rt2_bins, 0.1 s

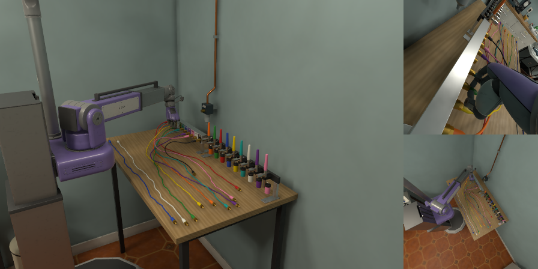R 628 292 70, 1 21 -98, -14 -97 -21, 0, tips 16 37 104, 19 58 103, 7 33 70, -8 29 64, -17 30 56. Base. Camera -190 -1332 742, 49 79 -36, 85 -53 0

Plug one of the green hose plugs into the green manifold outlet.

0 127 128 128 128 128 128 255 129 127 128 128 129 128 128 128 128 128 127 127 128 128 128 128 128 128
